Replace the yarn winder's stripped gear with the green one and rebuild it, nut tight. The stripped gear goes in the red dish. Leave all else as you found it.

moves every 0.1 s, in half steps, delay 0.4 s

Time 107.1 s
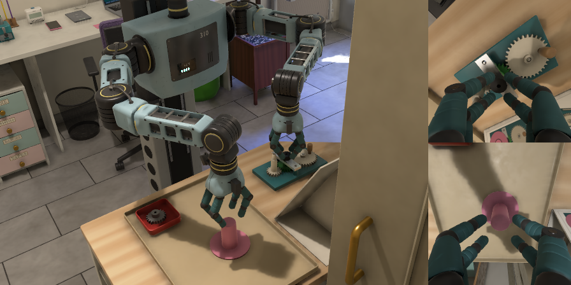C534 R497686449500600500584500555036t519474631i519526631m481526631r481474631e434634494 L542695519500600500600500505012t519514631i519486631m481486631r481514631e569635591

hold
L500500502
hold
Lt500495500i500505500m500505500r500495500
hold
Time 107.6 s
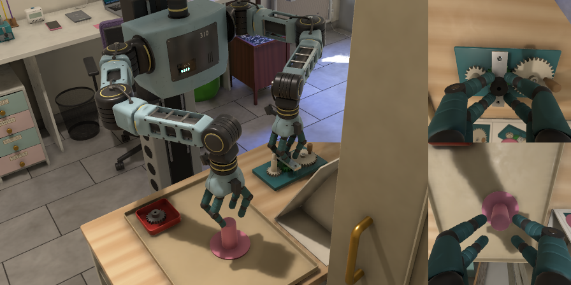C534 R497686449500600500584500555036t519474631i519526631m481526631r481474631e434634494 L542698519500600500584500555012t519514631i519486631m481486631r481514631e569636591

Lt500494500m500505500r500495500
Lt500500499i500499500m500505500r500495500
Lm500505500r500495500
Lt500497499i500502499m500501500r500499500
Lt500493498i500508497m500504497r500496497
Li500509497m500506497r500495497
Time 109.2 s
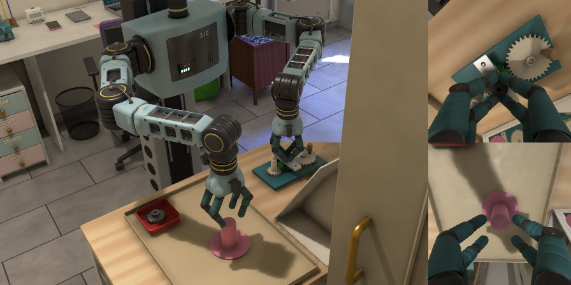C534 R497686449500600500584500555036t519474631i519526631m481526631r481474631e434634494 L542698519500600501599500485000t519506630i519491630m481494630r481506630e569636591

L502498504500634500500
L502496504500632500500
L502496504500632500500
L504498504500632500500
L504498504500634500500
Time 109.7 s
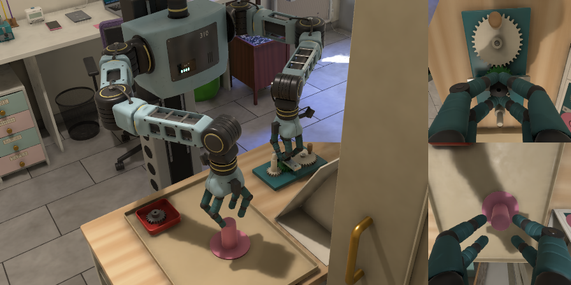C534 R497686449500600500584500555036t519474631i519526631m481526631r481474631e434634494 L542698519500600501539501408000t519505629i519492630m481496629r481504629e569637591

L504496502500634500500
L504498502500632500500
L504498502500632500500
L504496502500632500500
L504496502500634500500
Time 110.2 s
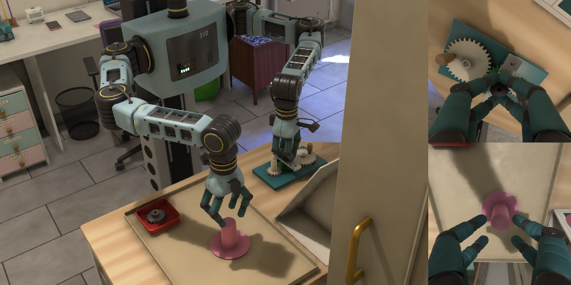C534 R497686449500600500584500555036t519474631i519526631m481526631r481474631e434634494 L542698519501600501441501419000t519505630i519493630m481496629r481504629e569637591

L504496502500634500500
L502498502500632500500
L502496502500632500500
L502496502500632500500
L502496502500634500500
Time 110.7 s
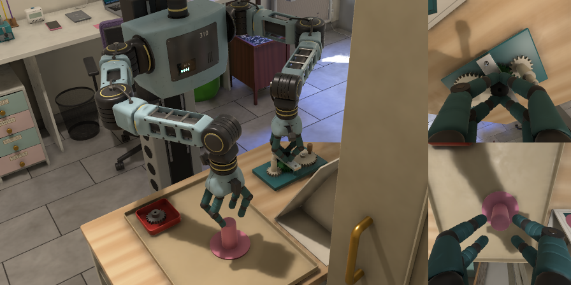C534 R497686449500600500584500555036t519474631i519526631m481526631r481474631e435634494 L542698520501600500400501508000t519505629i519494630m481496629r481504629e569637591

L502496502500634500500
L502496502500626500500
L502496502500588500500
hold
hold
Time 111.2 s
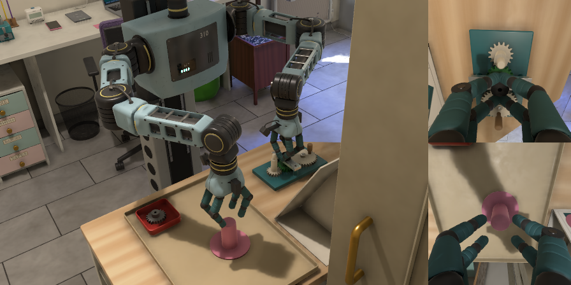C534 R497686449500600500584500555036t519474631i519526631m481526631r481474631e434634494 L542698519500600500455501589000t519505629i519494629m481497629r481504629e569637591

hold
hold
Lm500507497r500492496
Lt499499500i500504498m500503499r500496498
Lt499505501i500497500m500495501r500504500
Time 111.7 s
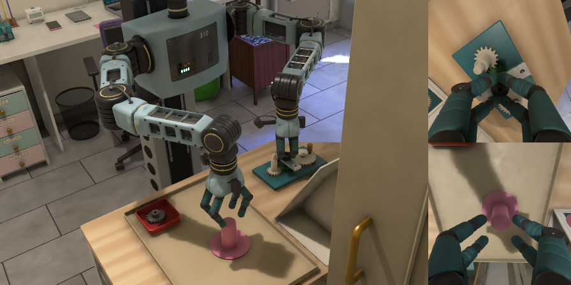C534 R497686449500600500584500555036t519474631i519526631m481526631r481474631e434634494 L542698519500600500502500600000t519505629i519494630m481497629r481504630e569638591

Lt500509502i500492502m500490502r500509502
Lt499509501i500492501m500489501r500509501
Lt499508502i500492502m500489502r500509502
Lt499505501i500494501m500494501r500506501
Lt500501500i500498500m500498500r500502500
L500498504500498500500t500499500i500501500m500501500r500499500
L500488504500484500500
L498478502500464500500t500499500
L498480502500426500500
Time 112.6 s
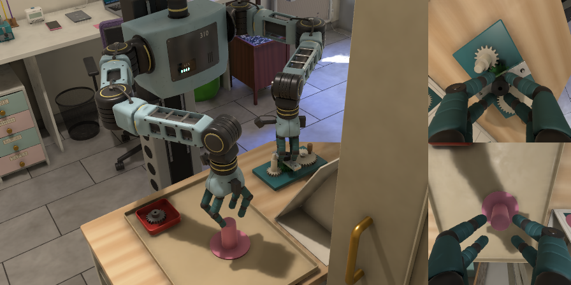C534 R497686449500600500584500555036t519474631i519526631m481526631r481474631e434634494 L542698519500600500502500600014t518515632i519485631m481485631r481515631e569637591

L498488502500394500500
Re508502500 L500496504500374500500e498494498
L500500504498368500500
L500500504498364500500
L500498502498364500500
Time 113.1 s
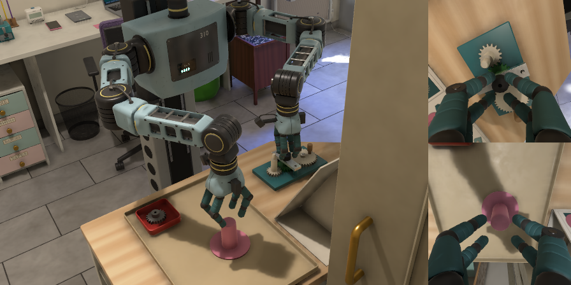C534 R497686449500600500584500555036t519474631i519526631m481526631r481474631e434634494 L542695519500600500481500598012t518514631i519486631m481486631r481514631e569636591

L500498502500364500500
L500498502500364500500
L500500504500364500500
L500500504498364500500
L500500504498366500500
